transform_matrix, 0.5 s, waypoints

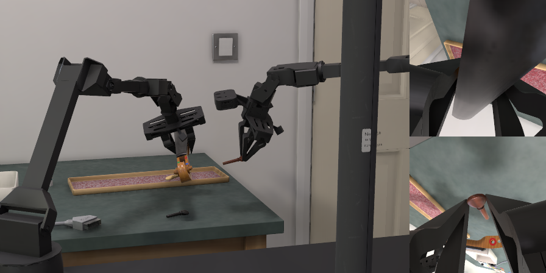R 398 -17 133, 34 26 -91, -94 10 -32, 21. L 565 88 115, 44 -35 -83, 22 93 -28, 27. Camera -1058 425 461, 96 -23 -18, -24 -97 -1
right matrix: -0.010 -0.941 0.337 0.398 -0.961 0.102 0.258 -0.017 -0.277 -0.321 -0.905 0.133; gripper: 0.021
left matrix: -0.872 0.222 0.437 0.565 0.059 0.933 -0.355 0.088 -0.486 -0.283 -0.827 0.115; gripper: 0.027

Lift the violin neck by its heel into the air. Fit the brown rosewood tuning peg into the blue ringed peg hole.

right matrix: 0.196 -0.921 0.336 0.407 -0.962 -0.115 0.247 -0.017 -0.188 -0.372 -0.909 0.151; gripper: 0.011
left matrix: -0.872 -0.056 0.487 0.577 -0.204 0.945 -0.257 0.088 -0.445 -0.323 -0.835 0.123; gripper: 0.017
